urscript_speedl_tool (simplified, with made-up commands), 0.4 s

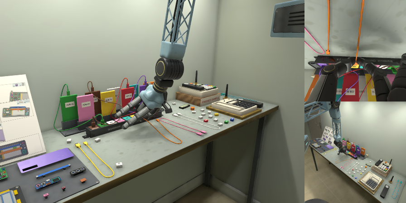R -35 358 943, -36 84 40, -76 -2 -65, 1, tips 0 -11 176, 30 126 156, 0 13 179, -30 129 153. Base. Camera 1231, 0 29 96, 100 0 0

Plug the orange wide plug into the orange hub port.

speedl(in_tool([-0.005, 0.003, -0.004, 0.02, 0.77, 0.02]), a=5)
rq_move(255)
set_thumb([0.000, 0.000, 0.000])
set_index([0.000, 0.000, 0.000])
set_middle([0.000, 0.000, 0.000])
set_ring([0.000, 0.000, 0.000])
set_base([0.000, 0.000, 0.000])
